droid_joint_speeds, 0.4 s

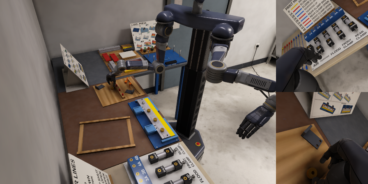R joints 15 11 16 87 -32 -76 55, 399 -476 58, 0 1 -100, 11 -99 -1, 21, tips 15 22 124, 15 71 125, 7 44 74, -10 40 66, -21 39 60. L joints 26 87 90 72 -54 -107 -115, 401 559 274, 0 0 -100, -92 38 0, 96, tips 15 12 123, 21 -106 124, 4 -106 125, -13 -107 122, -28 -104 102. Torso joints 734. Base. Camera 1257 632 1014, -58 -55 -60, -68 73 -1

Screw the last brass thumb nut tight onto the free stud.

[0.00, 0.00, 0.00, -0.01, -0.01, 0.02, 0.02, 0.79, 0.000, 0.000, 0.000, 0.000, 0.000, 0.000, 0.000, 0.000, 0.000, 0.000, 0.000, 0.000, 0.000, 0.000, 0.000, 0.00, 0.00, 0.00, 0.00, 0.00, 0.00, 0.00, 0.00, 0.000, 0.000, 0.000, 0.000, 0.000, 0.000, 0.000, 0.000, 0.000, 0.000, 0.000, 0.000, 0.000, 0.000, 0.000, 0.000, 0.000, 0.000, 0.000]
